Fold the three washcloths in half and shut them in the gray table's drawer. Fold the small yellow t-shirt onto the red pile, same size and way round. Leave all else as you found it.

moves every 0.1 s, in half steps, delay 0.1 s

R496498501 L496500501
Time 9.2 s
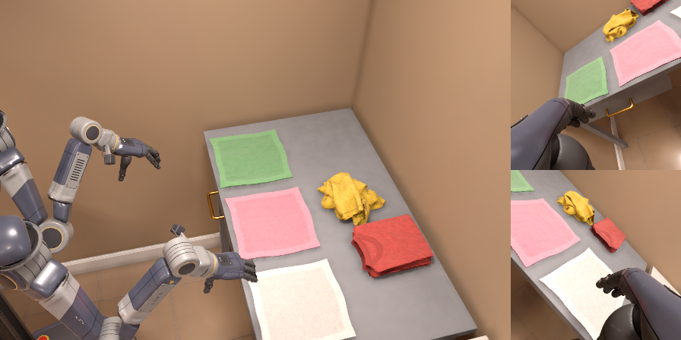C547 R482791423500600500588500547096t515488623i521606624m504606625r487607622l472604602e414796384 L410790519500600500412500453096t515512623i521394624m504394625r487393622l472396602e361788456

B502504497
B506513491
B511526482
B516537473
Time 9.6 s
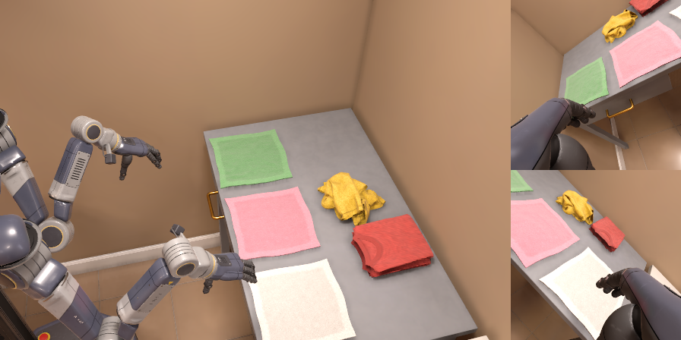C547 R481792424500600501590500545096t515488623i521606624m504606625r487607622l472604602e412796387 L412790521500600501410500455096t515512623i521394624m504394625r487393622l472396602e361788462

B521546467
B524552463
L500498500 B525555461
B525554461
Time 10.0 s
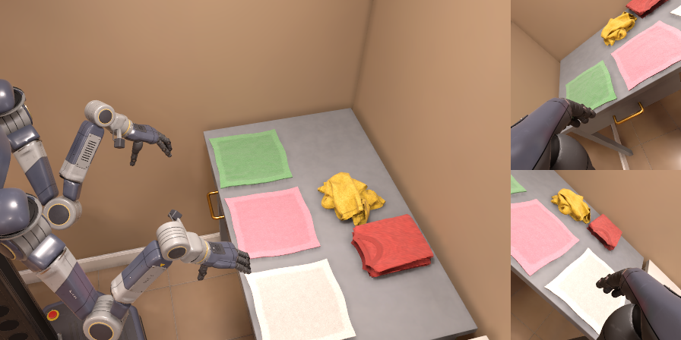C547 R477791433500600500594500535096t515488623i521606624m504606625r487607622l472604602e405796403 L419790538500600500406500465096t515512623i521394624m504394625r487393622l472396602e363788482

B523549464
B519542469
B515533476
B510522484
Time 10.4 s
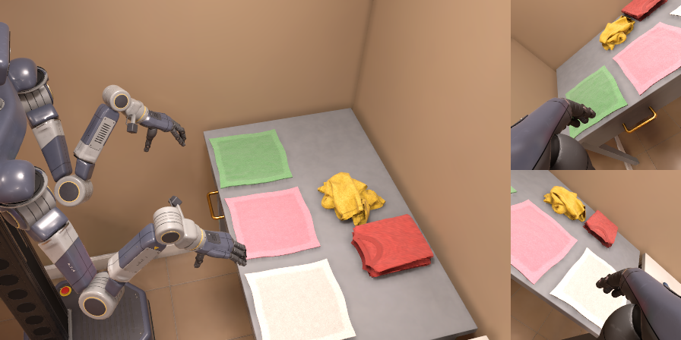C547 R475791440500600500597500525096t515488623i521606624m504606625r487607622l472604602e400796416 L428790550500600500403500475096t515512623i521394624m504394625r487393622l472396602e366788499

B504509493
hold
hold
R497502497 L497500497 B500501499
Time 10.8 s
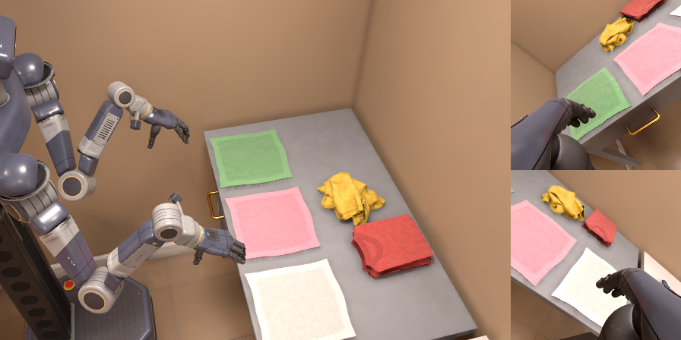C547 R474791440500600500597500524096t515488623i521606624m504606625r487607622l472604602e399796418 L428790550500600500403500476096t515512623i521394624m504394625r487393622l472396602e366788501

R499510504e502510501 L499512504e502510501
R501522510e502524499 L500526508e504524501
R498534507e502536499 L500538506e502536499
R498546499e496544501 L498546499e496544501
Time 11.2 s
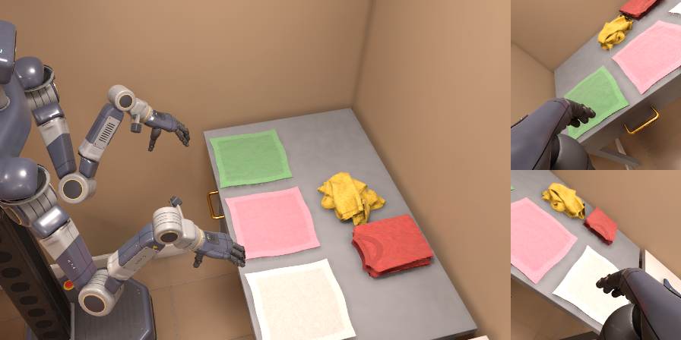C547 R475797441500600500597500524096t515488623i521606624m504606625r487607622l472604602e399801418 L429796551500600500403500476096t515512623i521394624m504394625r487393622l472396602e366793502

R497552497e493548504 L497550497e491550505
R498546499e497544503 L496544501e497546503
R497538503e502540499 L497540503e502540499
R497536503e504540499 L497540503e504538499
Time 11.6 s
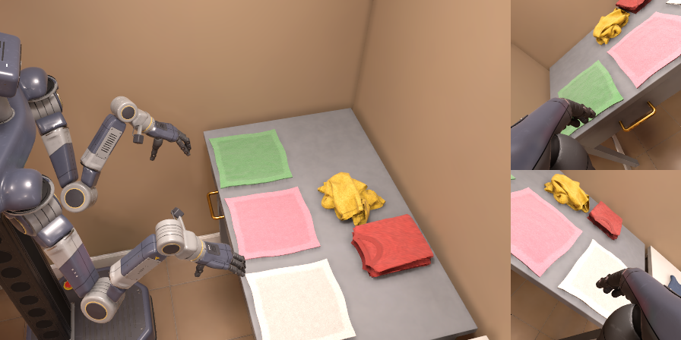C547 R474807440500600500597500524096t515488623i521606624m504606625r487607622l472604602e398811419 L429806550500600500403500476096t515512623i521394624m504394625r487393622l472396602e365803502

R499540502e502542499 L499542502e502542499
R498538501e502540499 L498540501e502542499
R498538501e502540499 L498540501e500540500
R498536501e502538499 L496538501e502538499
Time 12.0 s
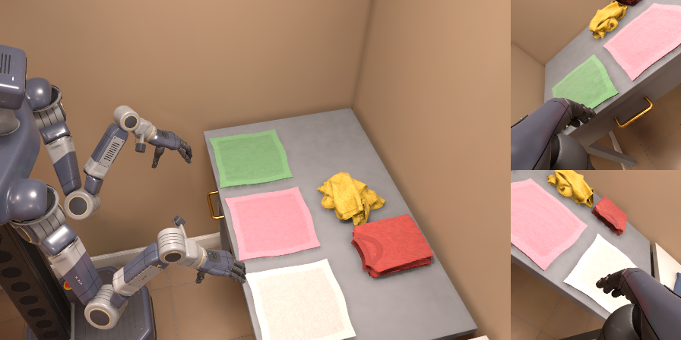C547 R475816440500600500597500524096t515488623i521606624m504606625r487607622l472604602e398820419 L429815550500600500403500476096t515512623i521394624m504394625r487393622l472396602e365812502

R499538502e502540499 L496538501e502540499
R497538503e502540499 L499540502e502540501
R496534501e504538499 L499536502e506538500
R498524501e510532497 L498524501e512528497
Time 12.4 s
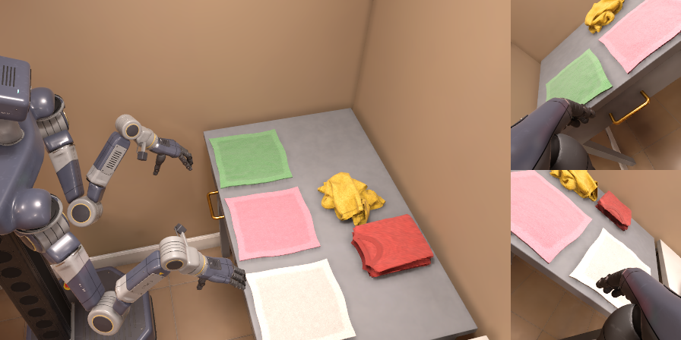C547 R474825440500600500597500524096t515488623i521606624m504606625r487607622l472604602e399829419 L429824550500600500403500476096t515512623i521394624m504394625r487393622l472396602e365821502

R498510501e508516498 L496510501
hold
hold
hold
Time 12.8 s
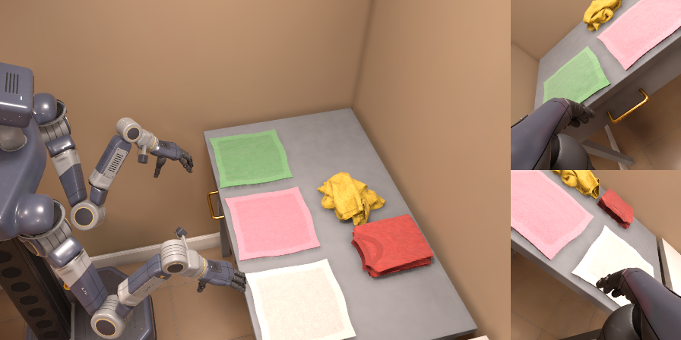C547 R475826440500600500597500524096t515488623i521606624m504606625r487607622l472604602e400831418 L429825550500600500403500476096t515512623i521394624m504394625r487393622l472396602e366823502

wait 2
Rt511507502i500505498m500502500
Rt543532499i502515493m500510498r500506498l499501499
Rt560563483i504530481m500524494r498514495l496506496
Rt546586463i505529479m500538482r496528485l492513489
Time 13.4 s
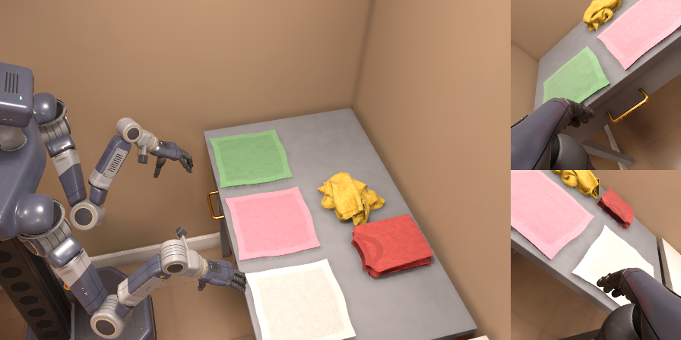C547 R475826440500600500597500524095t542504625i522615620m504612625r487610621l472604602e399831418 L429825550500600500403500476096t515512623i521394624m504394625r487393622l472396602e366823502

Rt503588452i504525478m500535480r496530480l490515487
Rt484558466m501518488r497521484l492513487
Rt483526484i501505495m501509492r499507494
Rt490507497i500495504m500501498l498505494
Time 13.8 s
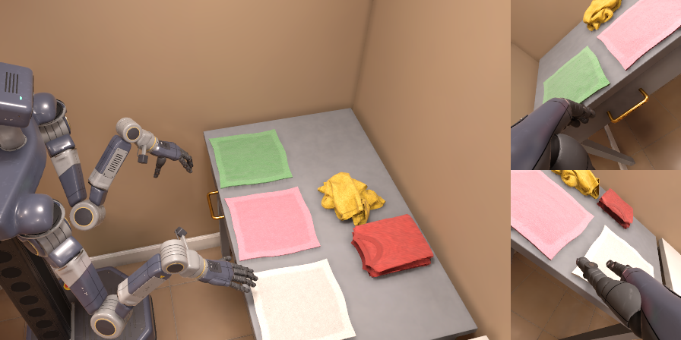C547 R475826440500600500597500524034t565598577i527644597m504649606r483641601l462617592e399831418 L429825550500600500403500476096t515512623i521394624m504394625r487393622l472396602e366823502

Rt497501500i498473516m500487508r500491507l499500499
Rt501498502i497452513m500459516r502472513l501489506
Rt504495503i497451503m500450509r503452509l504469508
Rt505495503i498464493m500455499r503450497l506458502
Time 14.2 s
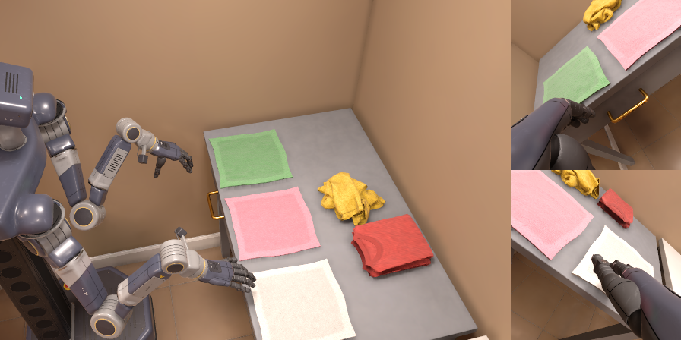C547 R475826440500600500597500524001t560600578i524606614m504624618r484623613l462612596e399831418 L429825550500600500403500476096t515512623i521394624m504394625r487393622l472396602e366823502

Rm500473495r502467493l505465495
Ri500493496
Rm500492497r500495497
Rl501497497
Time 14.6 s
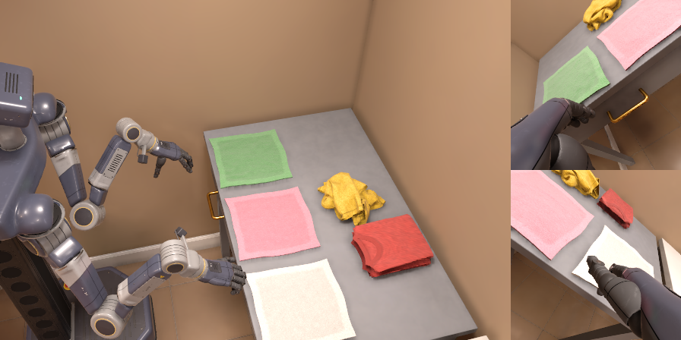C547 R475826440500600500597500524000t564595580i523581605m504588614r487580608l467571594e399831418 L429825550500600500403500476096t515512623i521394624m504394625r487393622l472396602e366823502

Re504504515
R499498502l500498498e507510533
Re509512541
Re510510543
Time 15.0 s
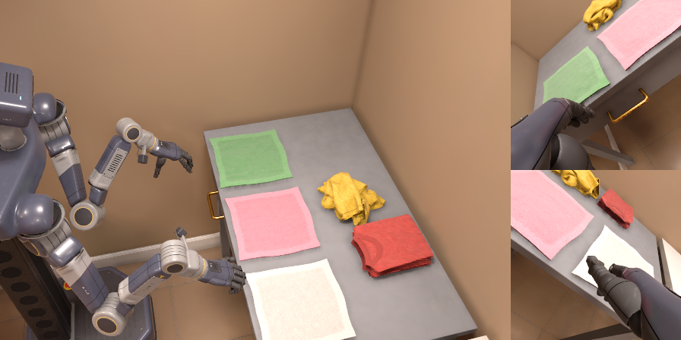C547 R475826441500600500597500524000t564595580i523580605m504584611r487578605l469569591e401833424 L429825550500600500403500476096t515512623i521394624m504394625r487393622l472396602e366823502

Re508508543
Re507508542
R488500518500500494500 L503494512
R477502544503500482500 L512488530
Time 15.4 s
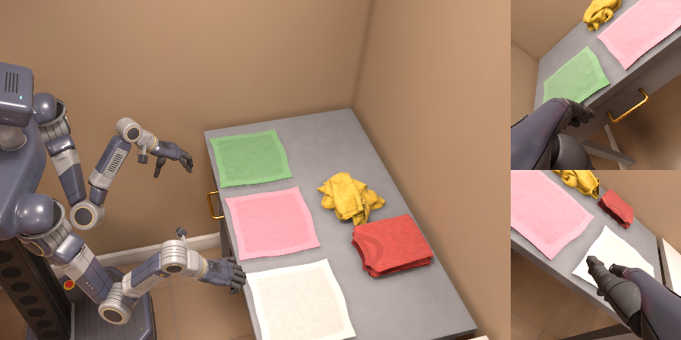C547 R474826441500600500597500524000t564595580i523580605m504584611r487578605l468569591e401835432 L429825551500600500403500476096t515512623i521394624m504394625r487393622l472396602e367822502

R470502562506500476500 L518484541
R469502567505500474500 L518482543
R468504565505500474500 L518482543
R468504565508500475500 L520482542
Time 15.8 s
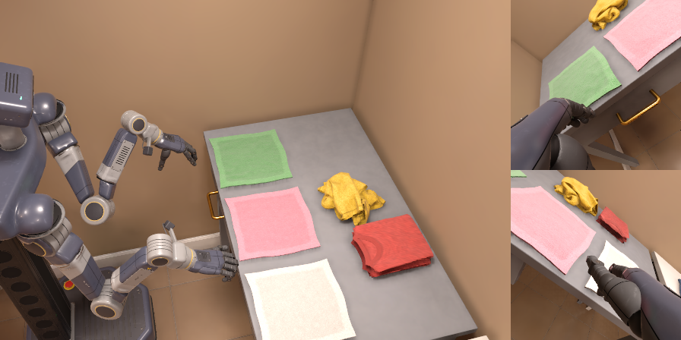C547 R469827454518598504595481524000t564595580i523580605m504584611r487578605l468569591e387843439 L433822559500600500403500476096t515512623i521394624m504394625r487393622l472396602e379818506

R468504565508500475500 L520482540
R468504565506500476500 L518484541
R468504565506500476500 L518484543
R468506565506500476500 L518482543
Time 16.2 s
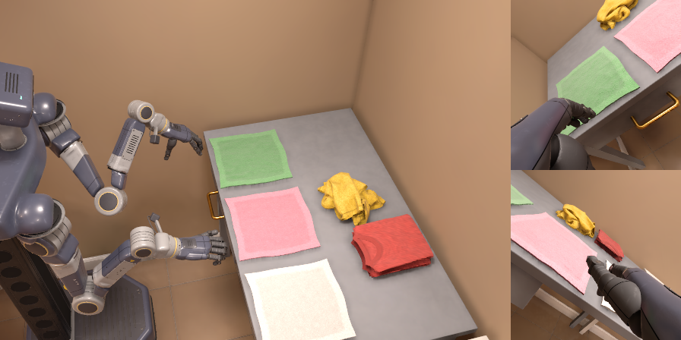C547 R463828468536593509590463522000t564595580i523580605m504584611r487578605l468569591e368847445 L438818568499600500403499476096t515512623i521394624m504394625r487393622l472396602e388813511

R470508564507500473500 L517482539e536472523
R473510566507500473500 L517484537
R475514567506500476500 L515486531
R481520567505500480500 L513488525
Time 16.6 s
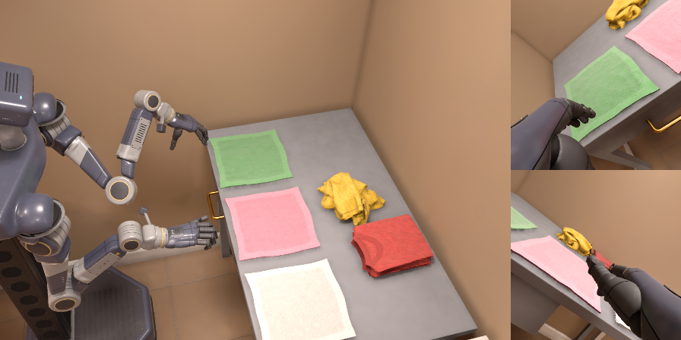C547 R458830483553584513581445519000t564595580i523580605m504584611r487578605l468569591e349846446 L442815576499600500403499476096t515512623i521394624m504394625r487393622l472396602e395807517

R486526568505500480500 L512490520
R488528570505500480500 L511490516
R490530569505500480500 L510490514
R490530567505500480500 L510490514
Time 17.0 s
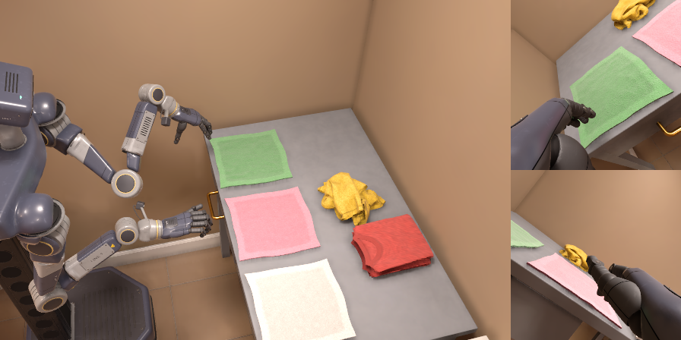C547 R455835498565574515572433517000t564595580i523580605m504584611r487578605l468569591e343844445 L445812581500600500403500476096t515512623i521394624m504394625r487393622l472396602e398805520

R490530569505500482500 L508490514
R490530569505500482500 L508490514
R490530567505500480500 L510492514
R490528569505500480500 L510490512
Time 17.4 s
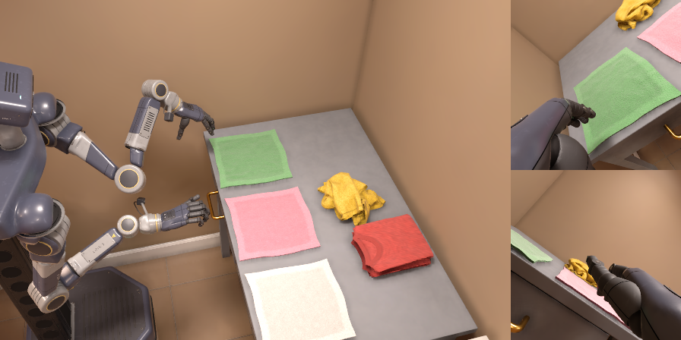C547 R454842514575564518562423515000t564595580i523580605m504584611r487578605l468569591e347846444 L447811584500600500403500476096t515512623i521394624m504394625r487393622l472396602e401803523

R490528569505500480500 L508490512
R490528569505500480500 L508490514
R490530569505500482500 L510490514
R490530569505500482500 L510490514
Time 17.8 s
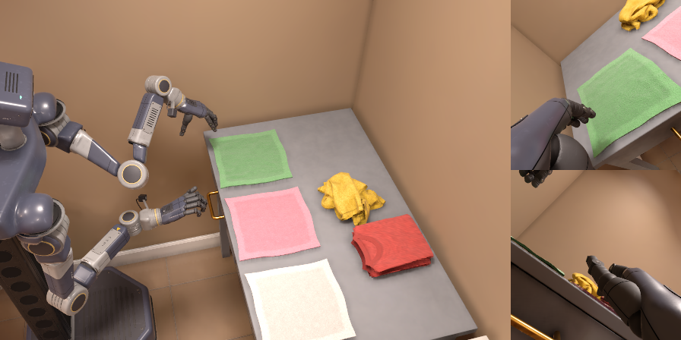C547 R452848529584551520550414512000t564595580i523580605m504584611r487578605l468569591e368847444 L450809587500600500403500476096t515512623i521394624m504394625r487393622l472396602e403800526

R490532569505500482500 L510490514
R490532567505500482500 L508490514499502498500
R493520550503500487500 L505492511
L501496504500500500500
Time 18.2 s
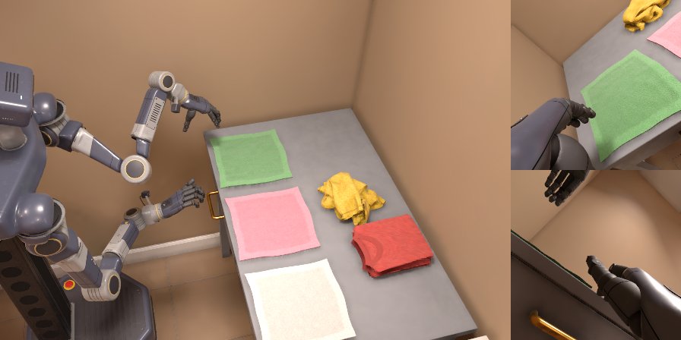C547 R450855544590538522537408509000t564595580i523580605m504584611r487578605l468569591e387843455 L452807590500600500403500477096t515512623i521394624m504394625r487393622l472396602e405798529

R498502501500500500500
hold
R499500498
hold
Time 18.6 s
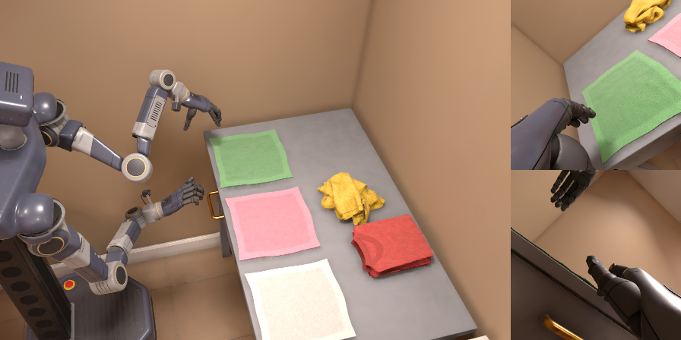C547 R450855545590537522536407509000t564595580i523580605m504584611r487578605l468569591e387843456 L452807590500600500403500477096t515512623i521394624m504394625r487393622l472396602e405798529

R501502502
R508512506
R516522512
R519528515
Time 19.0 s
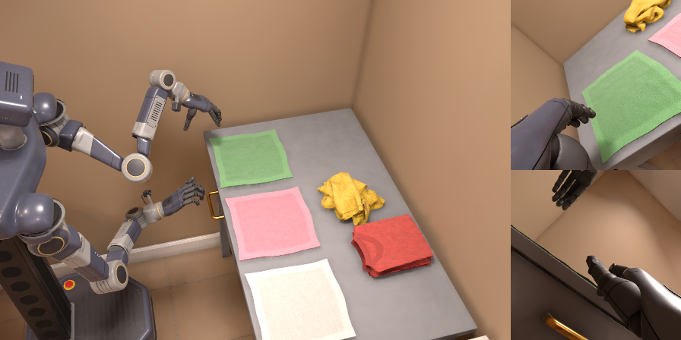C547 R452857547590537522536407509000t564595580i523580605m504584611r487578605l468569591e389842459 L452807590500600500403500477096t515512623i521394624m504394625r487393622l472396602e405798529

R519530515
R519528515
R520528513
R524526510
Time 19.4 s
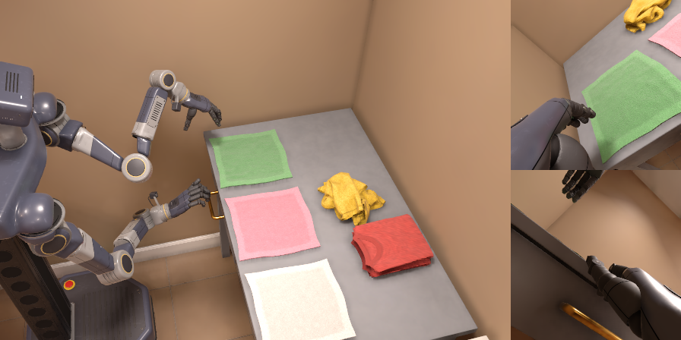C547 R457864550590537522536407509000t564595580i523580605m504584611r487578605l468569591e392839466 L452807590500600500403500477096t515512623i521394624m504394625r487393622l472396602e405798529

R525526508
R516524504
R504524499
R498524499
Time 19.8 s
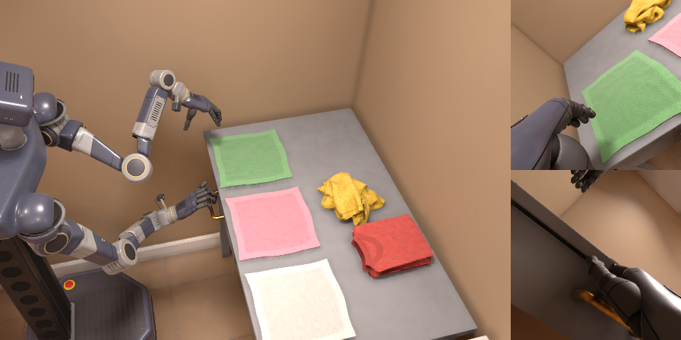C547 R461869552590537522536407509000t564595580i523580605m504584611r487578605l468570591e393836472 L452807590500600500403500477096t515512623i521394624m504394625r487393622l472396602e405798529

R499530498
R501536498l500495500
R501536496l501490499
R500530494
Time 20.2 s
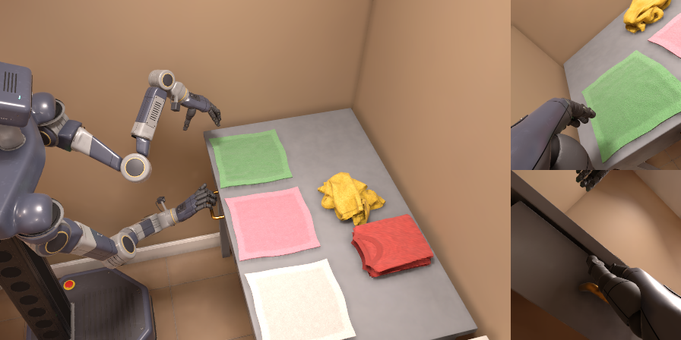C547 R461873552591535521534406510000t564595580i523580605m504584611r487579606l467580591e391834478 L452806590500600500403500477096t515512623i521394624m504394625r487393622l472396602e405798529

Rl502484500
Rl502482499
Rl503479498
R504522493504496505500
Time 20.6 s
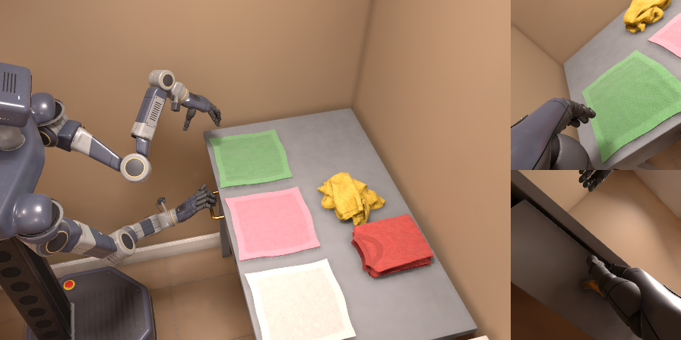C547 R460873552591535520534407511000t564595580i523580605m504584611r486579606l466581591e391834478 L452807590500600500403500477096t515512623i521394624m504394625r487393622l472396602e405798529

R507508488506486507500r501498500l503477496
R508494483506476507500l503478496
R507496481505472505500r500500501l503480495
R504506484507472504500r500501500l501485496
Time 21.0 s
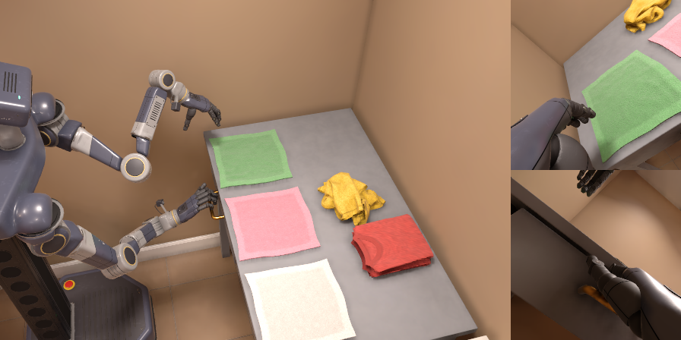C547 R462870552587537533533407517000t564595580i523580605m504584611r487578606l470566589e395838463 L452807591500600500403500477096t515512623i521394624m504394625r487393622l472396602e405798529

R503512487507474504500
R503514487505474503500l499491497
R497518490504482501500l498494498
R493514496l498499499
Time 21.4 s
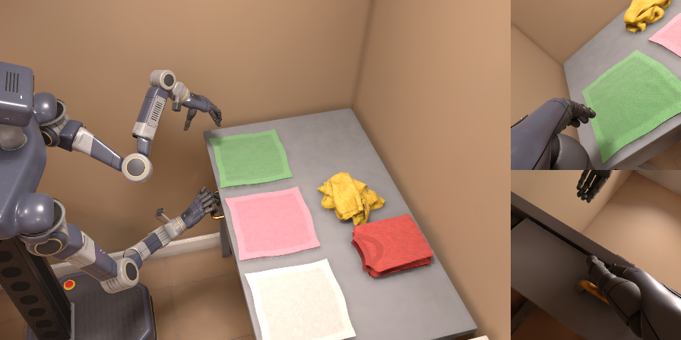C547 R463872550579538547532408521000t564595580i523580605m504584611r487579606l470556587e396839455 L453807590500600500403500477096t515512623i521394624m504394625r487393622l472396602e405798529

R493514498504498499500l498503502
R496516499l498507502
R498512499l500507502
Rl501506502
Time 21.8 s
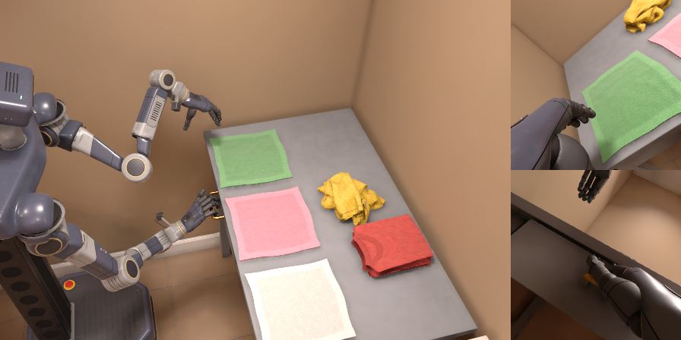C547 R462875550579537549531407520000t564595580i523580605m504584611r487579606l468563589e397838457 L452807590500600500403500477096t515512623i521394624m504394625r487393622l472396602e405798529

Rl501504502
Rl501505502
hold
R493498498
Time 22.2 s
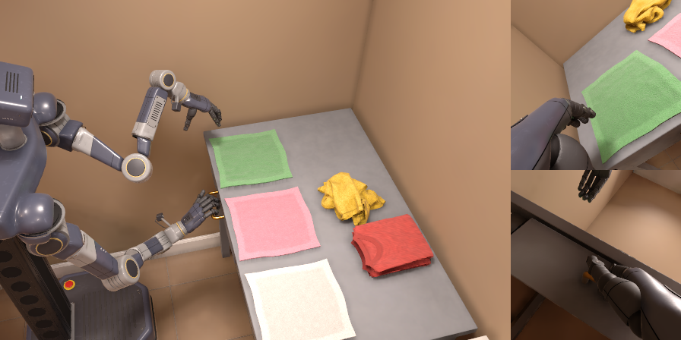C547 R462876550579537549532407520000t564595580i523580605m504584611r487579606l469569592e397838458 L452807590500600500403500477096t515512623i521394624m504394625r487393622l472396602e405798529

R489498497l500501500
R484498496
R482500495
R476500494l500498499
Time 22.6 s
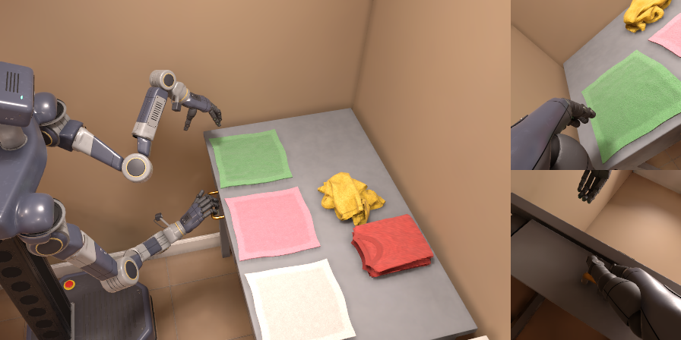C547 R461876550579538548532408520000t564595580i523581606m504584611r487579606l469572592e396839456 L453807590500600500403500477096t515512623i521394624m504394625r487393622l472396602e405798529

R467498493i500499499
R460498490i500498498l500496499
R457498489l500496499
R458498491i501497497l500495499
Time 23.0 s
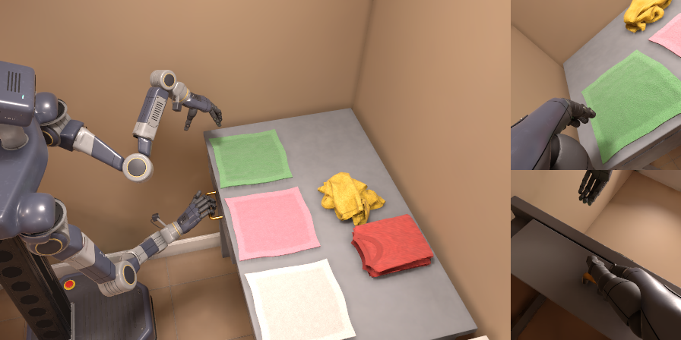C547 R457875549578539548533408521000t564595580i522582606m504584611r487579606l468571592e393840453 L453807590500600500403500477096t515512623i521394624m504394625r487393622l472396602e405798529

R458500491
R451500489l500495498
R444500486
R438500486i501497497
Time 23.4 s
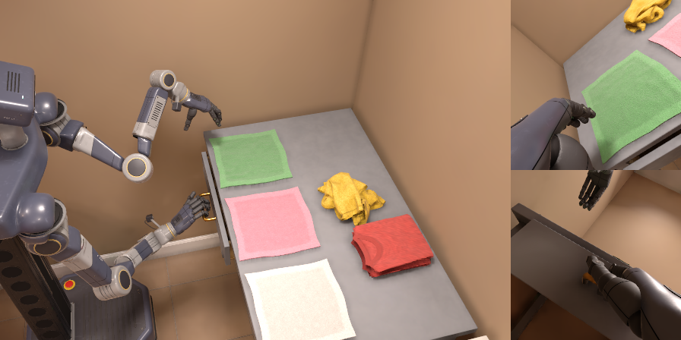C547 R451875547578540548533408521000t564595580i523581605m504584611r487579606l468569591e389842450 L453807590500600500403500477096t515512623i521394624m504394625r487393622l472396602e405798529

R437500484
R437500484l500496499
R438500486
R438500486
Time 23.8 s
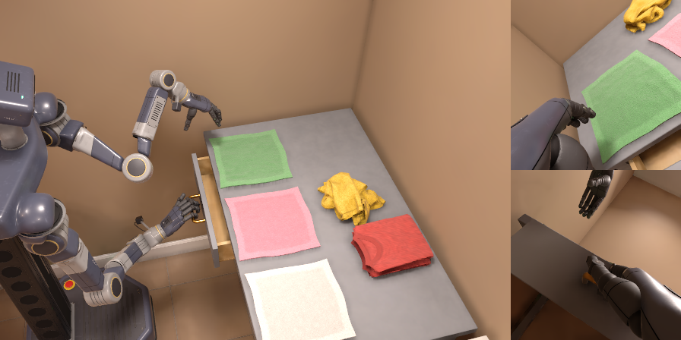C547 R440875545578540548533408521000t564595580i523580605m504584611r487579606l468569590e383844446 L453807590500600500403500477096t515512623i521394624m504394625r487393622l472396602e405798529

R438502486l500496500
R437502484
R437502484
R437500484
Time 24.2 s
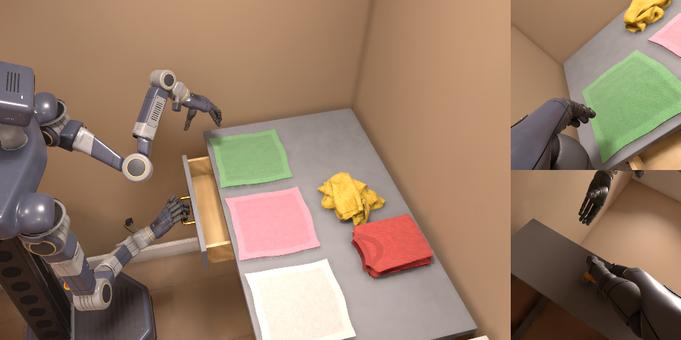C547 R432875543578539548533408521000t564595580i523581605m504584611r487579606l468569591e375846443 L453807590500600500403500477096t515512623i521394624m504394625r487393622l472396602e405798529

R437500484
R438500486e481502491
R438500486l499496499
R437500484
